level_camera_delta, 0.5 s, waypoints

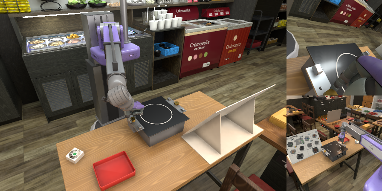R -54 552 649, 0 100 0, 48 0 88, 5, tips 16 29 122, 16 66 123, 7 32 69, -8 29 65, -17 31 57. Base. Camera 668, 0 54 84, 100 0 0

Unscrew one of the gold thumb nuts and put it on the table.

R501499501500556500503t500498500i500502500m500500500r500500500l500500501
